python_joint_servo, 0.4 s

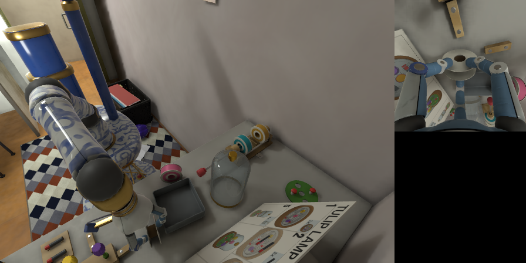R joints 27 40 27 63 -10 78 -129, 623 -94 67, 7 12 -99, -57 82 6, 33, tips 0 -24 145, 20 9 144, -25 14 146. Torso joints 287. Camera 863 -148 611, -50 53 -69, 73 68 -1
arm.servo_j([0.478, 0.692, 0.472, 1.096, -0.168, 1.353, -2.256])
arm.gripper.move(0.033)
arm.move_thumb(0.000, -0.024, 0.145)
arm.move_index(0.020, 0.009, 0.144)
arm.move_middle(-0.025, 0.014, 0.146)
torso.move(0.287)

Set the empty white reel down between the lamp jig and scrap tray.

arm.gripper.move(0.042)
arm.move_thumb(0.000, -0.030, 0.146)
arm.move_index(0.024, 0.012, 0.145)
arm.move_middle(-0.028, 0.017, 0.147)
